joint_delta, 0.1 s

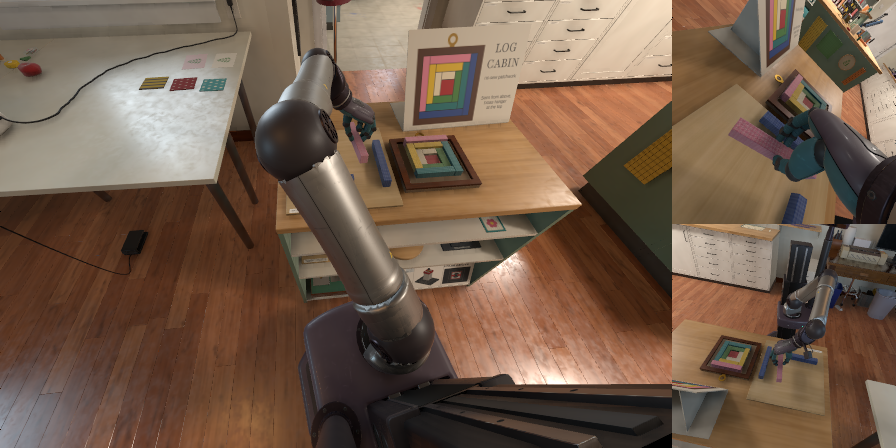R joints -29 41 -48 72 -7 73 85, 600 -104 93, 1 1 -100, -6 -100 -1, 19, tips 15 30 124, 24 64 125, 6 64 125, -10 43 56, -22 41 51. Torso joints 406. Base. Camera 10 134 559, 53 -15 -83, -28 -96 0

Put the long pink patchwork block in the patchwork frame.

R545477482547491457470485t501510497i499495498m500494498r500500500l501500500
